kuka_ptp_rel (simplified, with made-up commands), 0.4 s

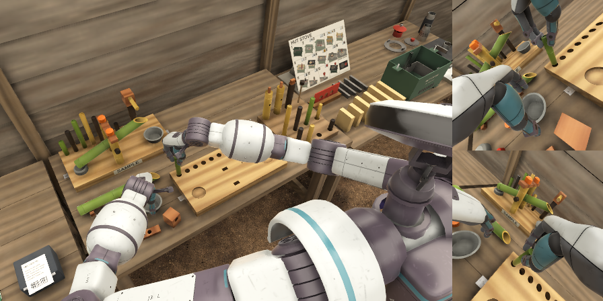R joints 63 -2 -64 73 23 -70 39, 730 282 918, 0 0 -100, 90 43 1, 12, tips 22 42 153, 30 74 154, 6 74 154. L joints 41 68 -53 102 45 -43 37, 640 425 851, 0 -1 -100, -100 8 -1, 102, tips 21 3 153, 30 -119 155, 6 -119 154. Torso joints 552. Base. Camera -144 450 1985, 60 -26 -76, -39 -92 1

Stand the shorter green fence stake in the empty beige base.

R: PTP_REL {A1 0.45, A2 0.36, A3 -1.95, A4 -0.47, A5 0.54, A6 1.28, A7 1.43}
R: GRIP(0.0)
L: PTP_REL {A1 0.07, A2 0.02, A3 0.04, A4 0.04, A5 0.01, A6 -0.04, A7 0.00}
L: GRIP(102.5)
